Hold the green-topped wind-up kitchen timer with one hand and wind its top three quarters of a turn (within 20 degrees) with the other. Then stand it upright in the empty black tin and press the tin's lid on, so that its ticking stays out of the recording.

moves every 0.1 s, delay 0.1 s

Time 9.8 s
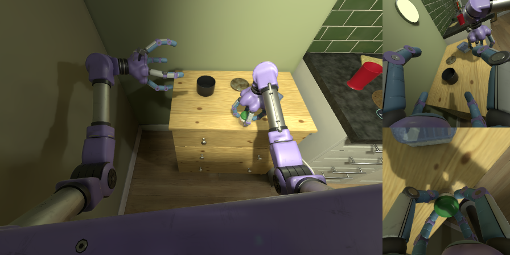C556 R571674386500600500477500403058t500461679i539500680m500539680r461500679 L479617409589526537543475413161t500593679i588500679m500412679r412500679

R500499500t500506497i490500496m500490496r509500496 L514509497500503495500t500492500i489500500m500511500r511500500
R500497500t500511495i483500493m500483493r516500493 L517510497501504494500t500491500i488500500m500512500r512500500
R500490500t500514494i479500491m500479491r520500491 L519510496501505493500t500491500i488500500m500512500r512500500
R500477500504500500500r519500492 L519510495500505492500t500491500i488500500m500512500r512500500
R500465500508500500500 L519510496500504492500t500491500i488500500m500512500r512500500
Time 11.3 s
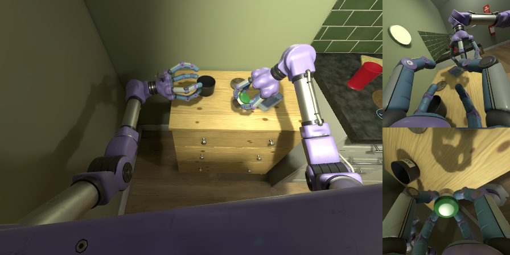C556 R560646393452586514493512401056t500463678i538500679m500538679r463500678 L507631403598490515511467406077t500552678i545500677m500455677r455500677

R489489509503493518500 L515506498500503495500t500488497i488500496m500512496r512500496
R489488509503493518500 L515505498500503496500t500501501i502500501m500498501r498500501
R489488509503492518500 L514505499500503496500t500504502i508500503m500492503r492500503
R490489508503492518500 L514504499501502497500
R489489509503493518500 L516503499500502498500
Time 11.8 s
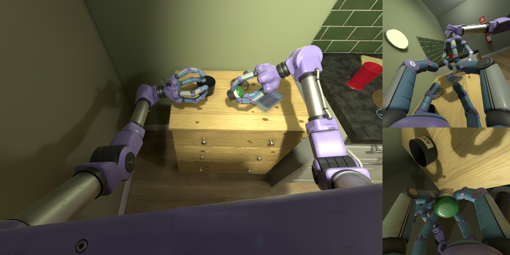C556 R554639397425565509503517401056t500463678i538500679m500538679r463500678 L515634401598481509503467406072t500548679i544500678m500456678r456500678

R489490509502493518500 L518501499500501498500
R488489508502492518500 L518498500i501500500m500499500r499500500
R487490508503492518500 L515498501
R486490508503493518500 L512497501
R484491508502493517500 L509498500
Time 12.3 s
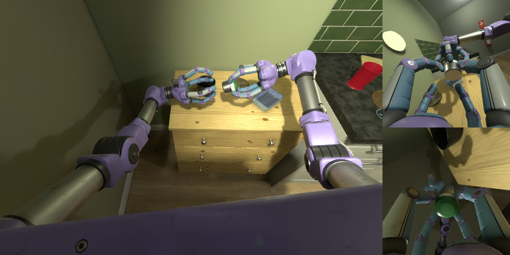C556 R547633401407537499511523403055t500463678i538500679m500538679r463500678 L523634401597479508501467406077t500548679i548500679m500452679r452500679

R480494506502494513500 L506499501
R476498503501496508500 L504499501
R480501500 L503499500
R488502499500500501500
hold
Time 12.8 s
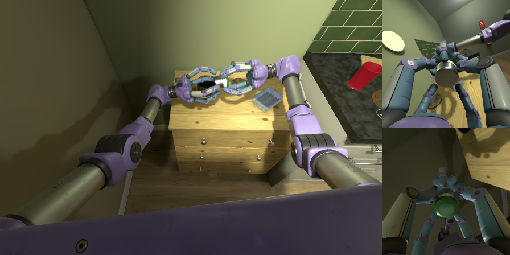C556 R537631402403521492514527405055t500463678i538500679m500538679r463500678 L526633401597479508501467406077t500548679i548500679m500452679r452500679

hold
hold
hold
Rt500515494i477500490m500477490r522500491 Lt500494500i494500500m500506500r506500500
Rt500521490i469500485m500469485r529500485
Ri468500484m500468484r530500485 Lt500494500
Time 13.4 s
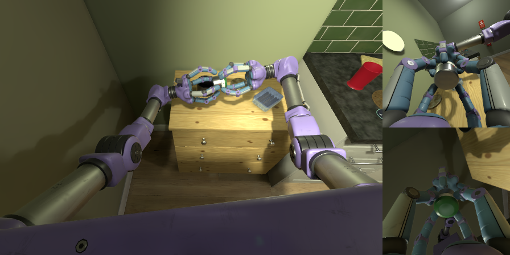C556 R536631402403521492513527405055t500463678i538500679m500538679r463500678 L526633401597479508501467406071t500545679i546500679m500454679r454500679

Rt500521490 Lt500494500i494500500m500506500r506500500
Lt500495500i494500500m500506500r506500500
Lt500494500i494500500m500506500r506500500
Lt500499500i494500500m500501500r501500500
Lt500495498i493500497m500508497r508500497
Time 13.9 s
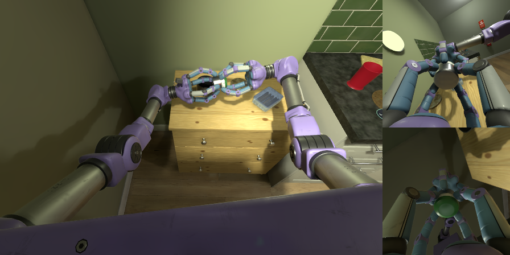C556 R536631402403521492513527405055t500463678i538500678m500538678r463500678 L526633401597479508501467406057t500538679i537500679m500462679r461500679

Lt500486494i481500491m500520491r520500491
Lt500478490i471500485m500531485r531500485
R500499500499500500500 Lt500477489i468500483m500533483r533500483
R500499500490502499500 Li469500484
R500500500478505499500 Lm500532484
R500500500465508498500 L500500500
R500500500456509497500
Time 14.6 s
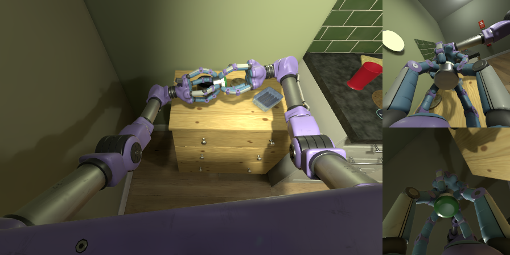C556 R536631402402521492507498400055t500463678i538499679m501537678r464501678 L526633401597479508501466406055t500537679i536499678m499462679r462500679

R500499500452510497500
R500499500452510497500i468502484m498468484r530498485
R500500500452510496500
R500500500451510496500
R500499500451510497500
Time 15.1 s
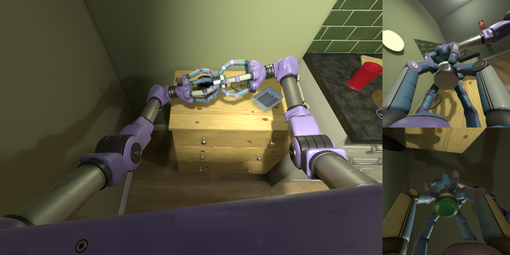C556 R536631402403521492488423438055t500463678i538499679m501537678r463500678 L526633401597479508501466406055t500537679i536499678m499462679r462501679

R500499500451510497500
R500499500452510497500
R500500500452510496500
R500500500451510496500 Li470502485m502532484r532498484
R500499500451510497500
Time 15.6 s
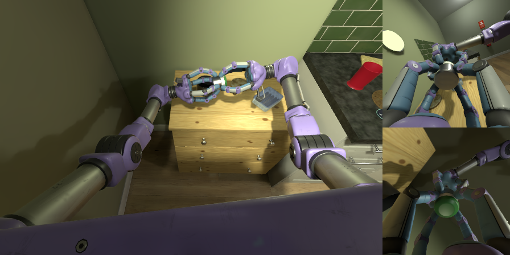C556 R536631402403521492478405522055t500463678i538499678m501537678r463500678 L526633401597479508501466406055t500537679i536499678m499462679r462500679

R500499500451511497500
R500499500452511496500
R500499500452510496500
R500499500451510497500
R500500500451510497500
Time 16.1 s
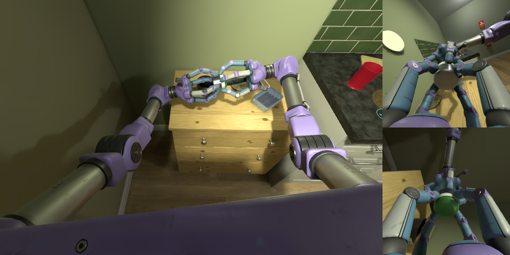C556 R536631402403521492484460590055t500463678i538500678m500537678r463500678 L526633401597479508501466406055t500537679i536500678m500462679r462500679

R500500500452510497500
R500499500452510497500
R500499500451511496500
R500499500451511496500
R500500500451510497500
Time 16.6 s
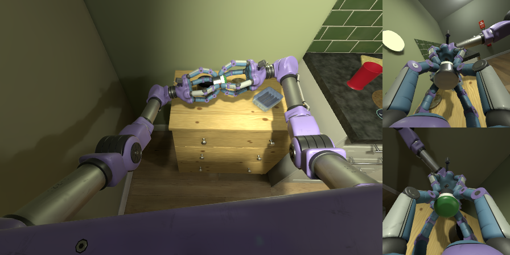C556 R536631402403521492505553585055t500463678i538500678m500537678r463500678 L526633401597479508501466406055t500537679i537500678m500462679r462500679

R500500500452510497500
R500499500452510497500
R500499500458509497500i468503484m498469484r530497485 L500500500
R500500501467507498500
R500499500481504499500
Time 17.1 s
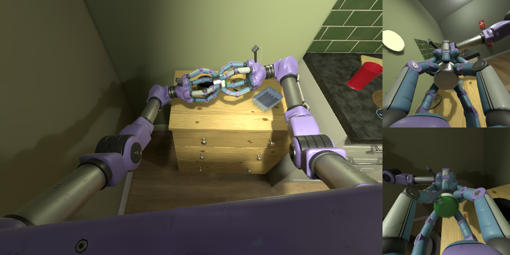C556 R536631402402520492518595528055t500463678i537500678m500537678r463500678 L526633402597479508501466406055t500537679i537500678m500462679r462500679

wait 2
R500500500500500500500
Rt500518492i473502487m499473487r526498488
R500500500499500500500t500508497i488501496m500488496r511499496
Rt500499500i501500500m500501500r499500500
Rt500497500i503500500m500502500r498500500
Rt500495500i504500500m500504500r496500500
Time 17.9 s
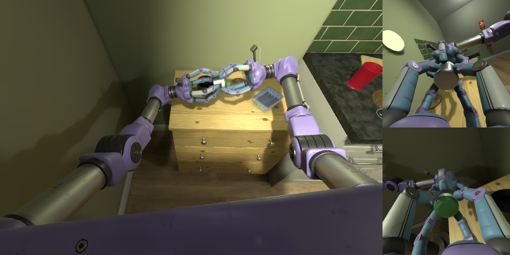C556 R536631402403521492518595525058t500462679i539500679m500539679r461500679 L526633402597479508501466406055t500537679i537500678m500462679r462500679

Rt500493500i506500500m500506500r494499500 Lm500532484
R500500500t500495500m500506500r494499500
Rm500503500r496500500
hold
R502500500502500500500
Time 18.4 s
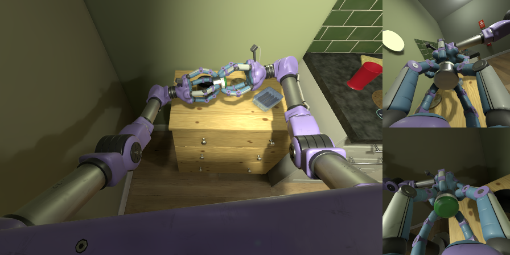C556 R536631402402521492518595525071t500455678i545500679m500546679r455500679 L526633402597479508501467406055t500537678i537500678m500462679r462499679

R504499500505499500500
R507499500510498501500
R510498501514497501500
R513498501516496501500
R513497501517496501500
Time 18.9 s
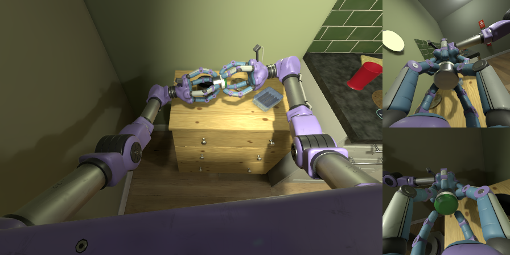C556 R539630403403521492516590540071t500455678i545500679m500546679r455500679 L526633402597479508501467406055t500537678i537500678m500462679r462499679

R510497501513497501500
R507498501509498501500
Li470500485m499532484r532500484
R501500500502500500500
hold
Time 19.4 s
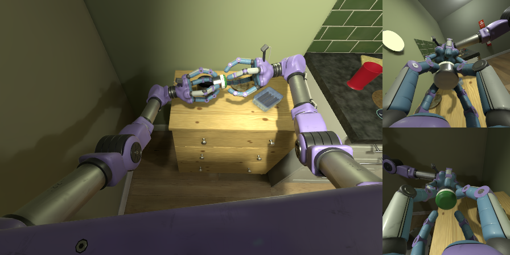C556 R543629403402521492513582556071t500455678i545500679m500546679r455500679 L526633402597479508501467406055t500537678i536500678m500462679r462500679

hold
Rt500505500i507500500m500507500r493500500
Rt500512504
Rt500516501
Rt500519498
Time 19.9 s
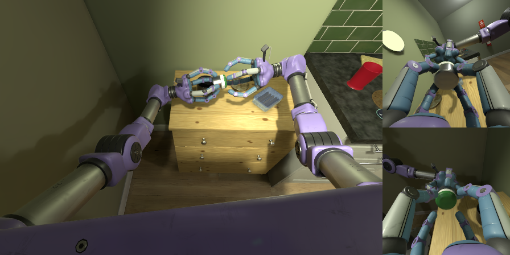C556 R544629403403521492513581557067t500465681i551500679m500552679r449500679 L526633402597479508501467406055t500537678i536500678m500462679r462500679

Rt500524492
Rt500524491
Rt500523490
Rt500521489
Rt500521487
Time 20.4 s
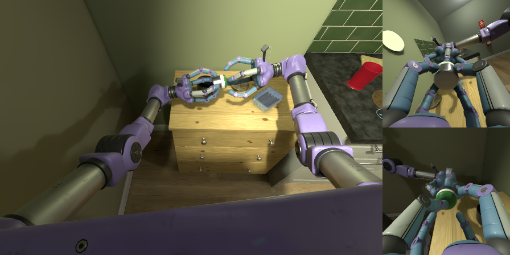C556 R543629403403521492513581557032t500501668i552500679m500552679r448500679 L526633402597479508501467406055t500537678i536500678m500462679r462500679

Rt500516490
Rt500510492
Rt500504495
Rt500502496
R498500499502499500500t500501496
R495501499505499501500t500501496
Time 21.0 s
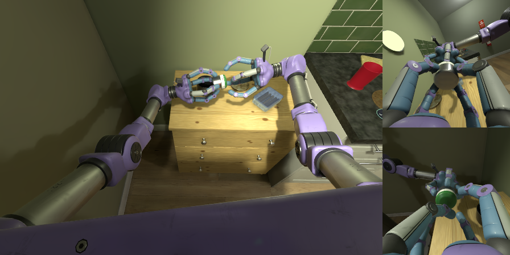C556 R543629403403521492513581557015t500518655i552500679m500552679r448500679 L526633402597479508501467406055t500537678i536500678m500462679r462500679

R491501499510498501500
R489502498513497501500
R490501499511498501500
R493501499508499500500
R497500499504499500500t500500501
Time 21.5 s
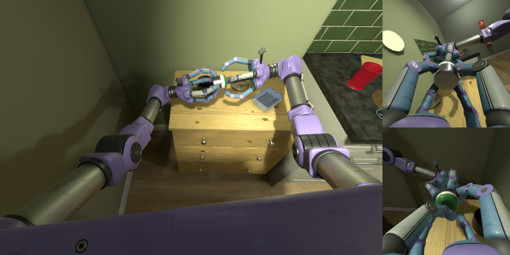C556 R539630402402521492509570570014t500519651i552500679m500552679r448500679 L526633402597479508501467406055t500537678i536500678m500462679r462500679

hold
Rt500500502
Rt500499502
Rt500500501
Rt500503501i497500503m500497503r504500503
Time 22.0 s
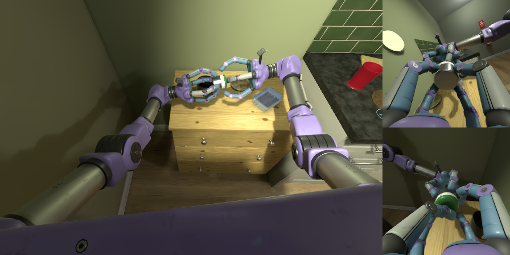C556 R538630402403521492509569572014t500518654i552500679m500552679r448500679 L526633402597479508501467406055t500537678i536500678m500462679r462500679

Rt500506503i494502507m500494507r508501508
Rt500509504i486504509m499485509r515503509
Rt500508503i479504506m499479506r519503507
Rt500506501i485503503m499485503r515502503
hold
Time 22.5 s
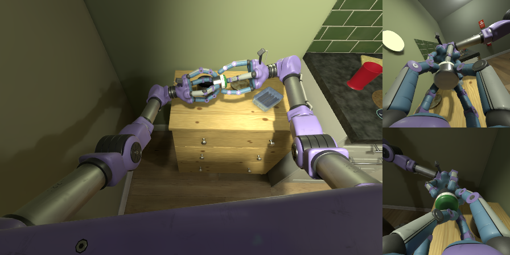C556 R539630402403521492509569572000t500528659i539504690m500541690r461503690 L526633402597479508501467406055t500537679i536500678m500463678r462500679

R499500500t500503499m499493500
Rt500501500i495502500r509501499
Rm499492499r506502499 Lt500483493i477500490m499525489r525500489
Rm499491499r509502498 Lt500494498i492500497m500509497r509500497
Rt500499501i489502498m499488498r511502497 Lt500501500i501500500m500499500r499500500
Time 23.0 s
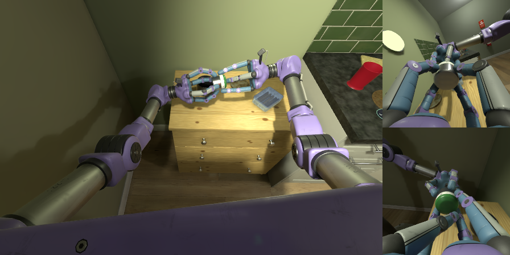C556 R539630402403521492509569572000t500530659i539505691m500541691r461503691 L526633402597479508501467406055t500537679i537500678m499462679r462500679

Rm499486497 Lt500503500i503500500m500497500r497500500
Rm499486497r513502497 Lt500505500i505500500m500495500r496500500
Rt500499501m499485497 Lt500510500i511500500m500490500r491500500
Rm499483496r514504497 Li509500500m501492500
Ri489503497m499480495r516504496 Lt500505500i506500500r495500500
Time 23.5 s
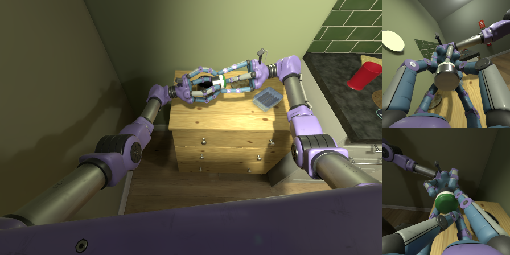C556 R538630402403521492509569572000t500528660i538504691m499540691r462502691 L526633402597479508501467406074t500547679i546500679m500453679r453500679

Ri488503497m500479495r518504496 Lm500499500
Ri487504497m500478494r518505496 Lt500499500
Rt500501499i484504496m500478494r518506495
Ri483504496m499477494r516506496
Rr516507496
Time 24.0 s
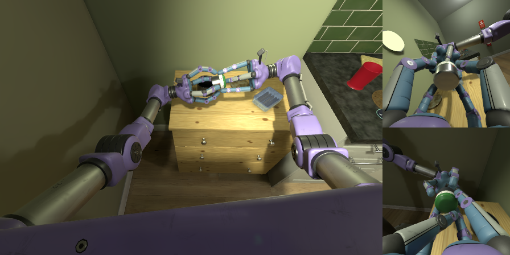C556 R538630402403521492509569572000t500528660i539504691m499538691r463501691 L526633402597479508501467406076t500548679i548500679m500452679r452500679

Rt500502498i482505495m499477494r517507495
Rr518507495
Rt500501498i482505495m500477493r519507495
R503499500i480505494r521507494 L497501500
R507498501t500501499i479505493m500476493r523507493 L492501499
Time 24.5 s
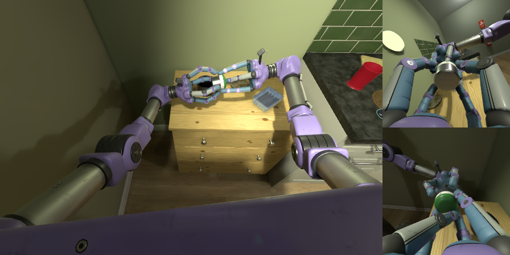C556 R539630402403521492509569572000t500528660i536505690m500536690r461502691 L526633402597479508501467406076t500548679i548500679m500452679r452500679

R511498504499501498500t500502498i479504493m499475491 L484503499
R512499508498502495500i478504493r526508492 L476504498500500502500
R505501513496503489500t500499500i478505493m499474491r528508491 L467502497499500506500
R495504518494504485500t500499500i478505492m499475491r529508490 L461499495499501510500
R488506520493505483500t500500499i477505492m499475491r530508490 L454496495499501514500
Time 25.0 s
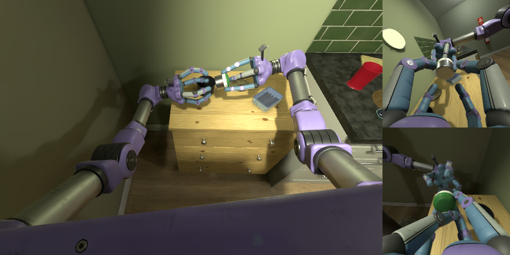C556 R542631408406534494521571567000t500527660i535504690m500535690r461502691 L512634400599487508504466406076t500548679i548500679m500452679r452500679

R488507520493505482500t500501499i476505492m498474491r531508489 L451494495499500517500
R488506520495505482500i476506492m498476492r531509489 L449493494499500518500
R487506520496505481500r532509489 L448493494499500518500
R487507520496505481500i474506491m498475492 L448493494498501519500
R487507520497504481500m497475492r533509488 L450493494498501518500
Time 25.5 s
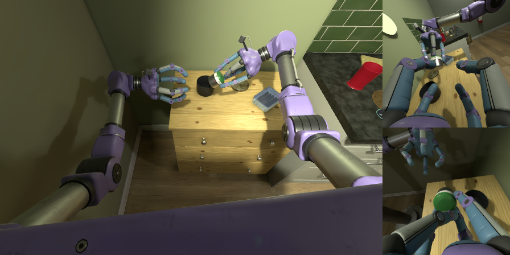C556 R535637419424565497552564556000t500527660i536505690m500535690r462502691 L483632397597524508516467407076t500548679i548500679m500452679r452500679

R487507520499504481500i473506491m497472491 L458494496499501515500
R487507519500504480500r534510488 L468496497499501512500
R487507519501504480500i472506491r535510487 L481497498500501508500
R488507519502503481500i471506490m497470490r536510487 L490499499500500504500
R488507518503503482500i470506490r536510486
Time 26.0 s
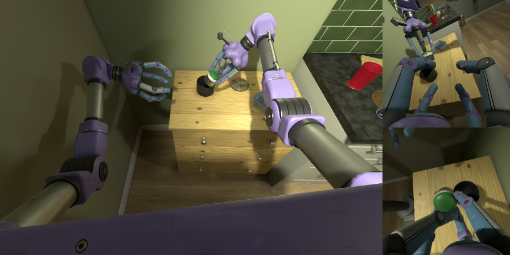C556 R530641429447585500572545553000t500527660i536505690m500535690r462502691 L470631395592539508521469407076t500548679i548500679m500452679r452500679

R488507517503503482500i470506489m496470489r537511486 L499500500
R488506516504503482500i469506489m496469489r538511486
R488506516505502482500t500501499i468506489r539511485
R489507516506501482500i468506488r540511485
R489506515507501483500m496469488r542511483
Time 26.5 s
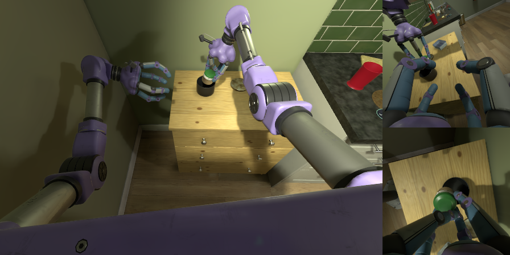C556 R525645438480598509585513552000t500527660i535505690m500534690r462502691 L470631395592539508521469407076t500548679i548500679m500452679r452500679

R490505513507501485500t500500499m496468488r543511483
R492505511506500488500i467506487r544511482
R494504508504500492500i466506487m495468488r545512481
R496503505503500495500i465506486r545512481
Rt500502499m495467487r546512480
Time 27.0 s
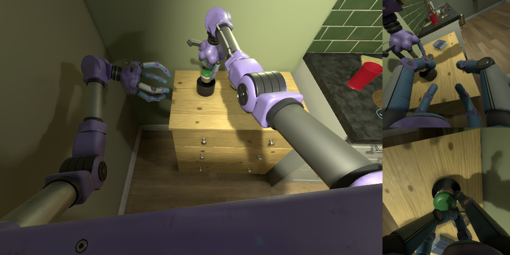C556 R522647443496599517586495551000t500526660i536505690m500534690r462502691 L470631395592539508521469407076t500548679i548500679m500452679r452500679

Rt500501499i464506486r547512479
Ri463506485r548512479
Rt500501499m495466487r549513478
Ri462506485m494466487r550513477
R500502500r551513476
R500505500i461507484
